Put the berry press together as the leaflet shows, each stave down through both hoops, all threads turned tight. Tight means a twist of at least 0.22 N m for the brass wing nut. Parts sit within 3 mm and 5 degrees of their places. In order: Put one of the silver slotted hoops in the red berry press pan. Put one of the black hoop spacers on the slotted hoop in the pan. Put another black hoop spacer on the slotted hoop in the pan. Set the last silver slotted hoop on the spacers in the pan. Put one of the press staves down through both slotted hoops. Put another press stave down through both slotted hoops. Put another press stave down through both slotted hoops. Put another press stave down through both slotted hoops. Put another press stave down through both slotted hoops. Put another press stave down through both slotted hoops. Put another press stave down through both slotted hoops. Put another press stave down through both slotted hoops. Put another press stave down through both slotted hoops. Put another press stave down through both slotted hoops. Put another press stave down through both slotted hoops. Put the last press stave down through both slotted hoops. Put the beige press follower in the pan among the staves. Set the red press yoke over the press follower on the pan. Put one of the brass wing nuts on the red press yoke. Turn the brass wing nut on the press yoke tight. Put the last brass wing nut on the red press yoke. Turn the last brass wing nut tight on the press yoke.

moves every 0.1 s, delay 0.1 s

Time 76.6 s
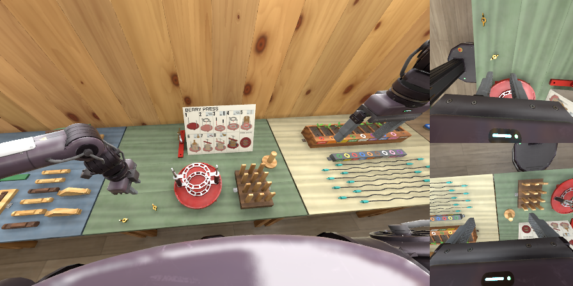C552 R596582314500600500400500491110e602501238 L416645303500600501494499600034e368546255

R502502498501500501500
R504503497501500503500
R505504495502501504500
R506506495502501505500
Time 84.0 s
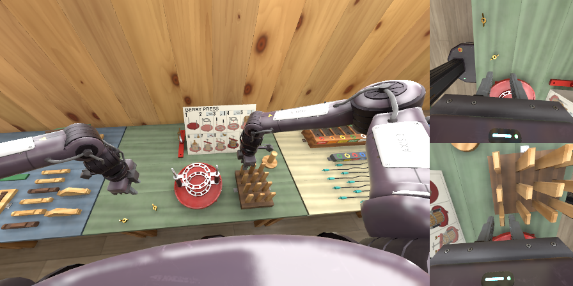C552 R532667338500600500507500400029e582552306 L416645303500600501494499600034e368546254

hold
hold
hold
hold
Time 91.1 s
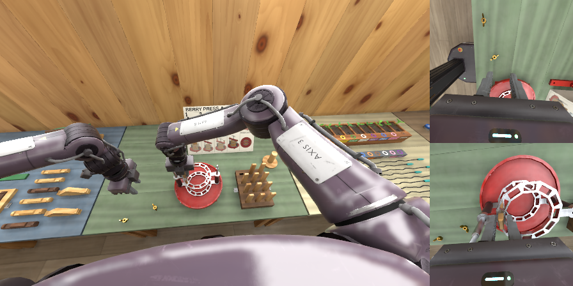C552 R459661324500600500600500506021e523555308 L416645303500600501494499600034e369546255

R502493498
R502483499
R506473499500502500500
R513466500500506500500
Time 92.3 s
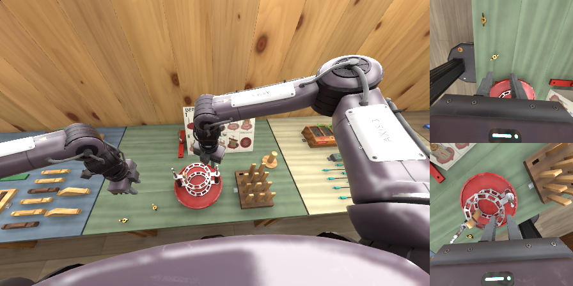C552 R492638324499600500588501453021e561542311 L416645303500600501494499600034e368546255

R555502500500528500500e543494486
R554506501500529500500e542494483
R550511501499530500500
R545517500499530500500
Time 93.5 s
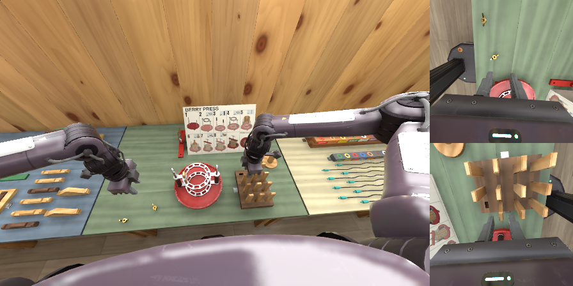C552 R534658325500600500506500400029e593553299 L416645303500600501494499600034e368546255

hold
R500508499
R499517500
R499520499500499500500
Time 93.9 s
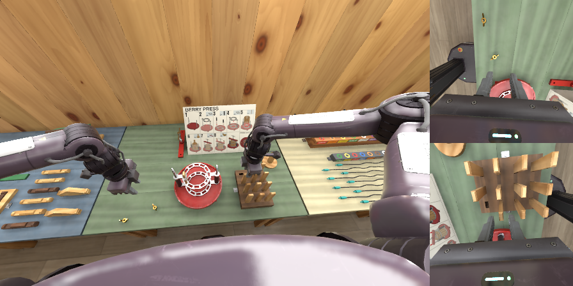C552 R533660325500600500506500400029e593554300 L416645303500600501494499600034e368546255

R500517500501499500471
R500509499
hold
R501499499500500500500
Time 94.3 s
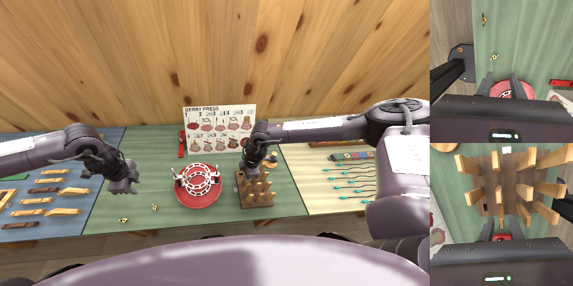C552 R533667325500600501507501400029e591557301 L416645303500600501494499600034e368546255

hold
hold
R500498499
R500487499
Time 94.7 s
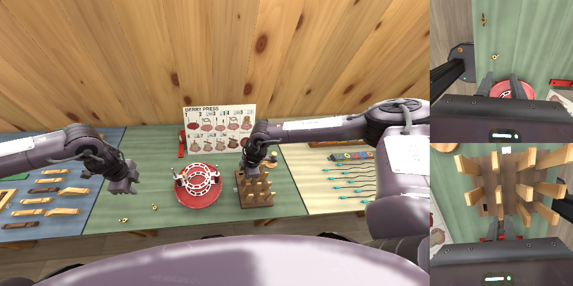C552 R533667325500600501507501400009e591557301 L416645303500600501494499600034e368546255

R500475499
R500470499
R501470498
R500466499
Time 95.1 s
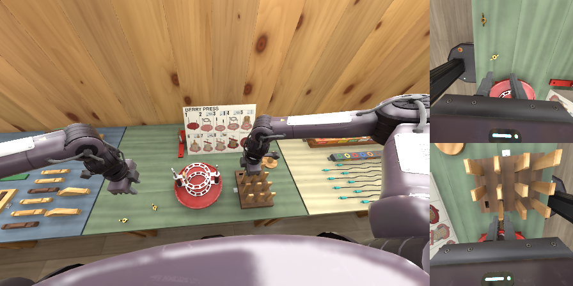C552 R533657325500600501507501400009e594552299 L416645303500600501494499600034e368546255

R498461499500499500500e502480497
R495455500500498500500e499475498
R493452500499497500500e494469499
R487451499499494500500e487462500
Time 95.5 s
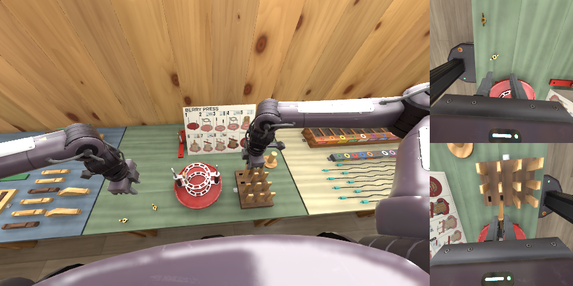C552 R532642325500600501509501400009e595545297 L416645303500600501494499600034e368546255

R482451500500492500500e482460500
R476455500500490499500e476461501
R470459501500488500500e472467503
R464465502500485500500e466470504
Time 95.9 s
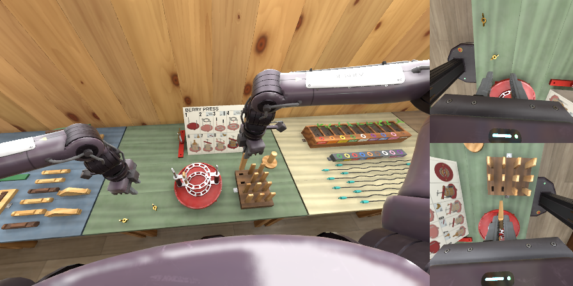C552 R522618326500600501522501403009e585524297 L416645303500600501494499600034e368546255

R459471502500483500500e460471504
R457479502500482500500e458480506
R458486502500482501500e460489507
R464492502500485501500
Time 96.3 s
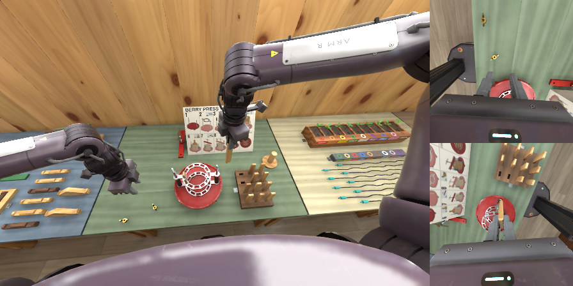C552 R504607328501600500547500412009e568515299 L416645303500600501494499600034e368546255

R471496501500488501500
R469498501500486500500
R462499502500483500500
R454503502500481501500
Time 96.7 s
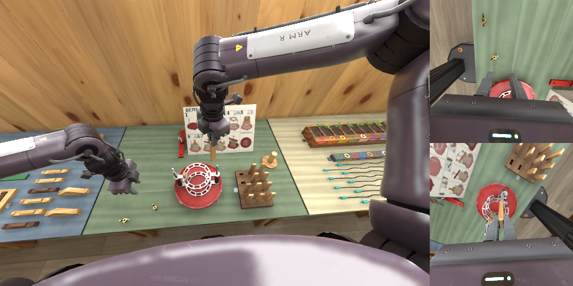C552 R489606329500600500565500424009e553514302 L416645303500600501494499600034e368546255

R451507502500480501500
R453514503501481500500
R459522502501483500500
R470530501500487501500
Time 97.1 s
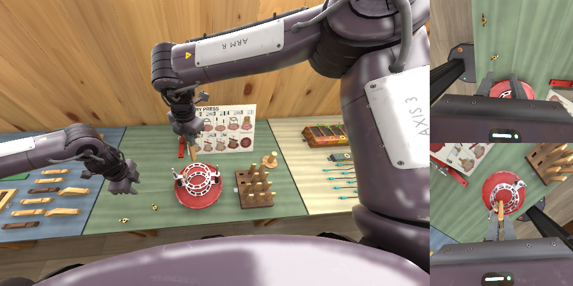C552 R470609331501600500582499443009e537517302 L416645303500600501494499600034e369546255

R483534501500492501500
R494530500501496501500
R500521499
R502511499
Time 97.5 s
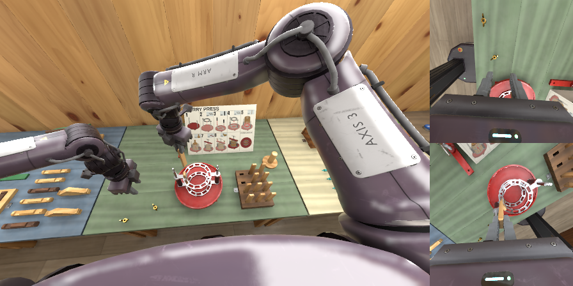C552 R461623331500600500590500456009e527525303 L416645303500600501494499600034e369546255

R502503499500500500500
hold
R501499498
hold
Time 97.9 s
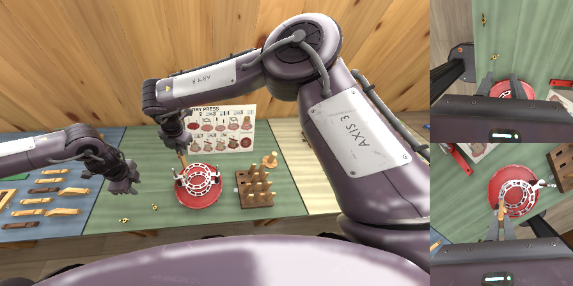C552 R460626331500600500590500456009e526527304 L416645303500600501494499600034e369546255

hold
R502509499
R502519499
R501522498
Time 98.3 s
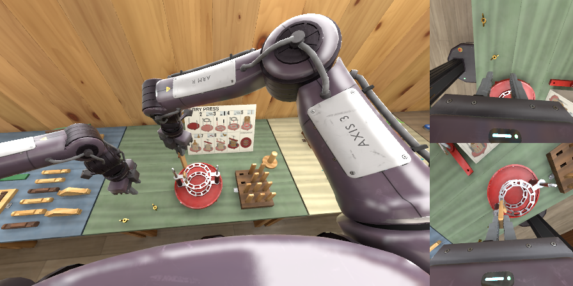C552 R460627331500600500590500456009e526528304 L416645303500600501494499600034e369546255

R501519499
R502518499
R502520498
R501525498500501501500
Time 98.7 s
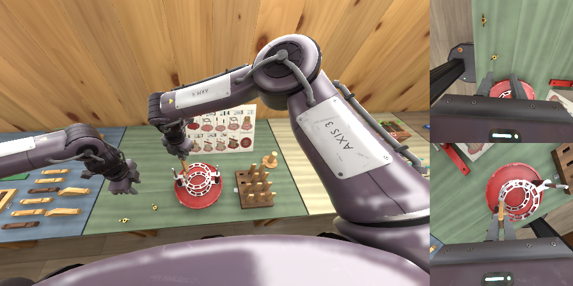C552 R461638331500600500590500456009e524535306 L416645303500600501494499600034e369546255

R502532499e496529505
R501534499e496536505
R501533499e496536503
R502526499e498530502
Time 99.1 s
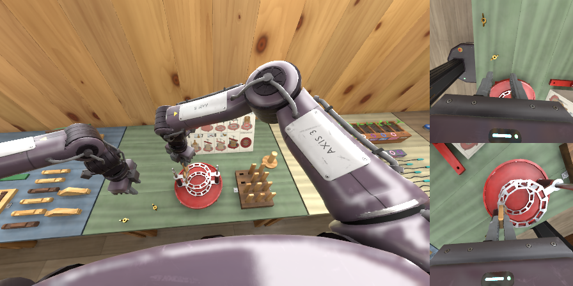C552 R460650331500600500589500455009e523545308 L416645303500600501494499600034e369546255

R502519498e498522500
R502514498
R501510499
R501505499
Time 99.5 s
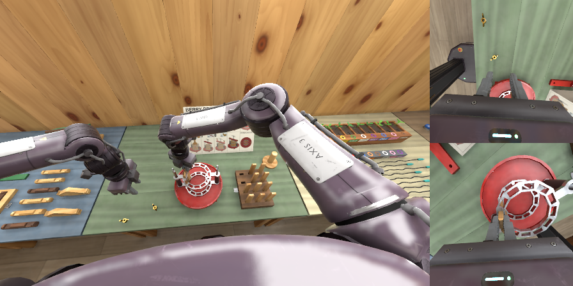C552 R461660331500600500589500455009e523554308 L416645303500600501494499600034e369546255

hold
hold
hold
R501499499500500500500
hold
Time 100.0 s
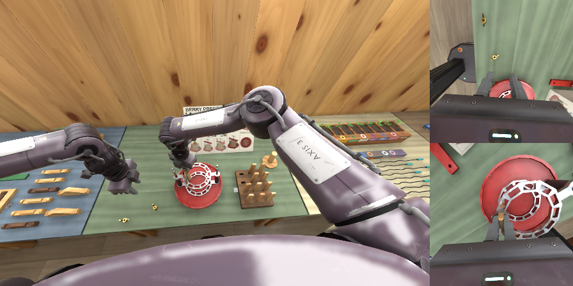C552 R460661331500600500589500455009e522555308 L416645303500600501494499600034e369546255

hold
hold
R502499499500500500512
hold
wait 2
